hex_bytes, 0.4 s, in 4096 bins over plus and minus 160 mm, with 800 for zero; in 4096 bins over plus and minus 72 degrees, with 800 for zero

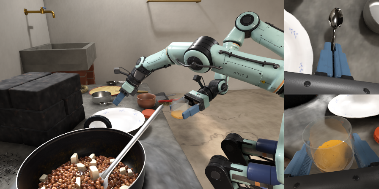R 145 330 704, -84 31 -44, -46 0 89, 72. L -127 343 845, -61 79 7, 14 1 99, 6. Camera 395, 0 34 94, 100 1 0

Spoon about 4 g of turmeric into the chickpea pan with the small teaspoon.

8008008008008008005387826334107C17818C9FFF
